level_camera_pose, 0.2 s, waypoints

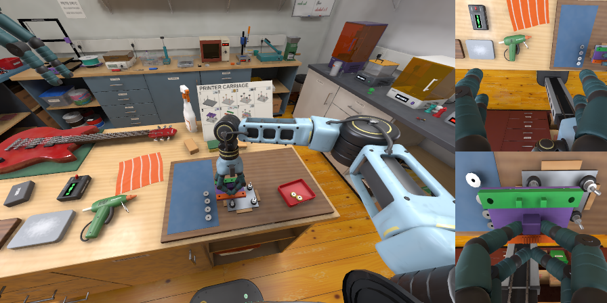R 11 466 280, 4 96 -28, 99 0 16, 16, tips 18 -16 130, 19 17 131, -19 6 127, -19 -6 127. L -372 97 282, 0 100 0, 98 0 17, 112, tips 19 66 131, 19 -66 131, -19 -66 131, -19 66 131. Base. Head -10 45. Camera 1448, 0 71 70, 100 0 0
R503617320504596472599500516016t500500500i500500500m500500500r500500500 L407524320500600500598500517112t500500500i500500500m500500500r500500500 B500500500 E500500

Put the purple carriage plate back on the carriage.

R512617320504596472599500516002t500511496i500480492m500493496r500507496 E500498
